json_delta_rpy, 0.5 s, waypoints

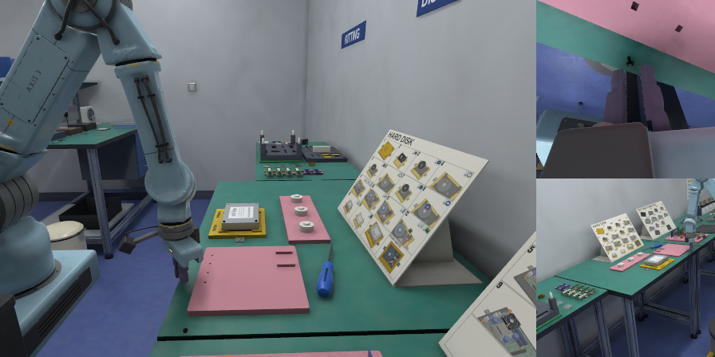R 72 -331 845, 0 0 -100, -81 -58 0, 14. Base. Camera -508 -496 1219, 96 -3 -29, -3 -100 0

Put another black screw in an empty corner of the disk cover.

{"arm": {"position": {"x": -0.1, "y": -0.1, "z": -12.0}}}
